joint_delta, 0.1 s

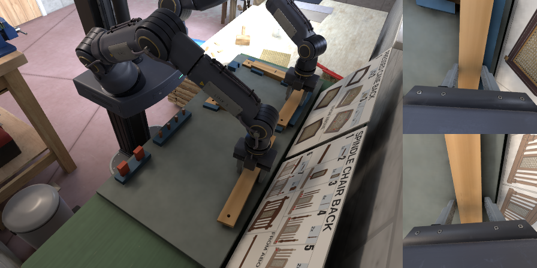R joints -4 63 -9 59 -15 58 -87, 629 -200 41, 0 0 -100, 100 7 0, 60. L joints 7 63 17 60 -41 65 -69, 624 197 52, 0 2 -100, 100 0 0, 46. Torso joints 527. Base. Camera 752 -663 719, -37 56 -74, 84 54 0

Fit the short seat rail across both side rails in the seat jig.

R501501500500500498500500 L505503505499505495495490 B500500500
